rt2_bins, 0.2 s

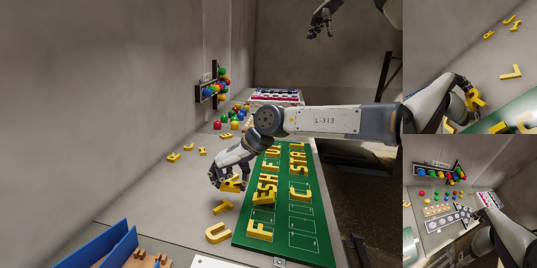R 516 59 461, 0 0 -100, 100 0 0, 96, tips 15 -12 123, 21 106 124, 4 106 125, -13 107 122, -28 104 102. L 160 583 65, 1 -1 -100, -58 -81 1, 51, tips 15 -12 124, 24 -79 125, 6 -77 125, -10 -43 56, -22 -42 51. Base. Camera -345 784 413, 91 -22 -34, -25 -97 -3

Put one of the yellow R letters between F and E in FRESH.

0 128 128 128 128 128 128 0 128 128 128 128 128 128 128 128 128 128 128 128 128 128 128 97 109 126 127 128 121 159 128 128 128 128 128 128 128 128 128 128 128 128 128 128 128 128 128 128
